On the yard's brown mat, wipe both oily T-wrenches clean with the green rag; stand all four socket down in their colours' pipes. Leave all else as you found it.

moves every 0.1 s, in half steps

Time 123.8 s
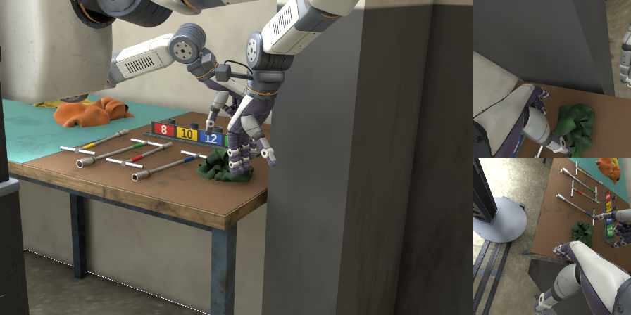C517 R512587516525592470445539574096t515488623i521606624m504606625r487607622l472604602e539492448 L502584573500600501405500469070t515511623i515395624m506456577r490460573l479463568e405560593

Lm500500497l500499495
Lr500500495l500499496
hold
Lr500500498l500500498
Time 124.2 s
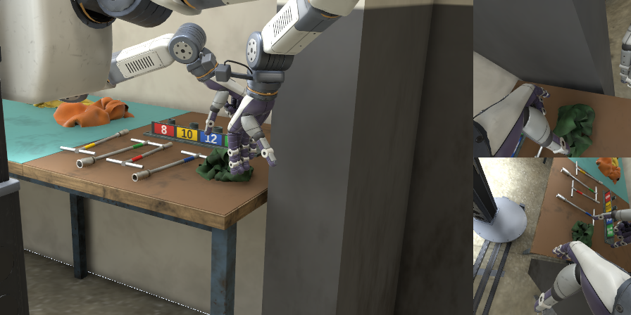C517 R512587516525592470445539574096t515488623i521606624m504606625r487607622l472604602e539492448 L502584573500600501405500469072t515512623i515394624m506456574r490460567l479461560e405560593

Lr500500499
hold
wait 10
L494504509498506500500t500492502i500508502
L485510517498516500500t500484501i500517499
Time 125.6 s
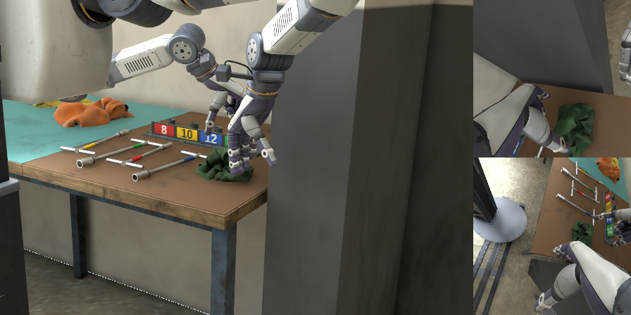C517 R512587516525592470445539574096t515488623i521606624m504606625r487607622l472604602e539492448 L501585574500600500404500472065t515508624i515400625m506456574r490460566l479461559e404560594

L475516527500526500500t500484497i500516497
L469518533500532500500t500488494i500512490
L468520537500534500500t501490487i501512484
L468522537500536500500t501490486i501511487
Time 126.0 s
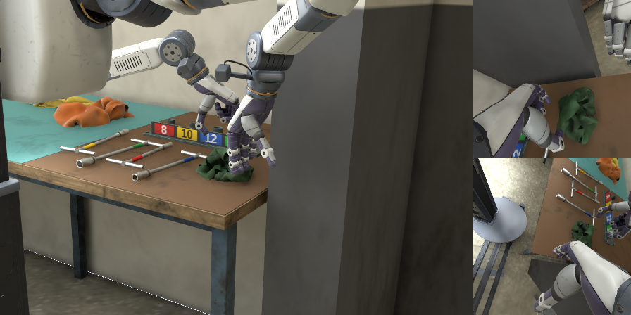C517 R512587516525592470445539574096t515488623i521606624m504606625r487607622l472604602e539492448 L495589581500600501400500496035t516489615i516421611m506456574r490460566l479461559e394560600

L468522537498536500500t501488489i501510493
L466522537498536500500t500495494i500503498
L466522537500536500500t500498498i500503500
L468522537500534500500t500500499
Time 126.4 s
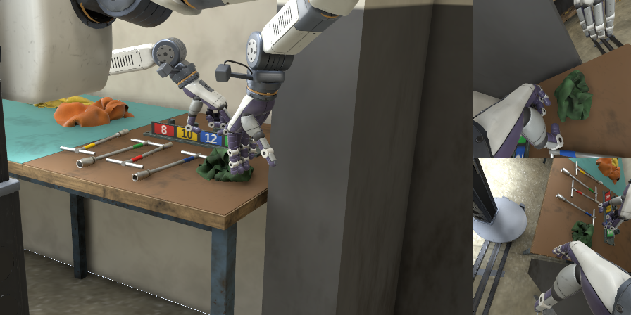C517 R512587516525592470445539574096t515488623i521606624m504606625r487607622l472604602e539492448 L489593588500600500402500520025t516482607i516427607m506456574r490460566l479461559e385558605

L467524539498534500500t500494499i501506498m500500498r500500498l500499499
L465530539498536500500t500499500i500502500m500501500r499500500l501500500
L465540539500534500500t501494499i501506498m500500499r500500498l500500499
L465550539500532500500t501499500i500498501m500500501r500500501l500500501
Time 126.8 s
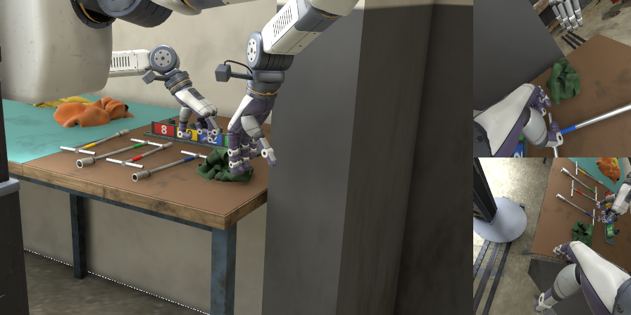C517 R512587516525592470445539574096t515488623i521606624m504606625r487607622l472604602e539492448 L480601597500600500411500546017t517477606i517433606m506456573r490460565l479461559e379556607

L472546530500524500500
L480536522500516500500i499496501
L489520512
hold
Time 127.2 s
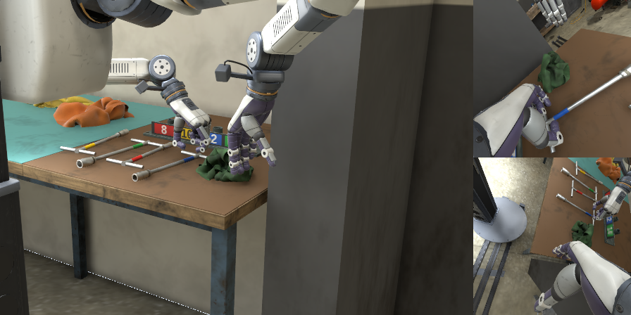C517 R512587516525592470445539574096t515488623i521606624m504606625r487607622l472604602e539492448 L477607601500600499417501555020t517477606i517429607m506456574r490460566l478461560e377557607

L500500500500502500500
hold
hold
L500510500t500496500i500505500
